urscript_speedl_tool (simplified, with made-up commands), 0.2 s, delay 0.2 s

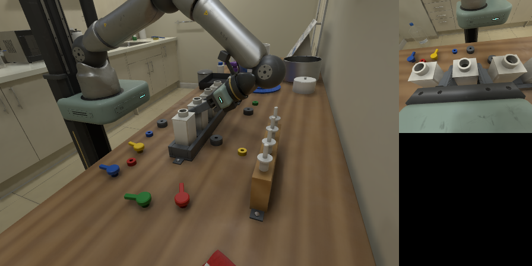R -22 237 575, -80 50 34, 40 1 92, 52. Base. Camera 330, -3 49 87, 100 7 0

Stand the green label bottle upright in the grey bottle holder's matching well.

speedl(in_tool([0.000, 0.000, 0.000, 0.00, 0.02, 0.01]), a=5)
rq_move(105)
set_base([0.000, 0.000, 0.00])
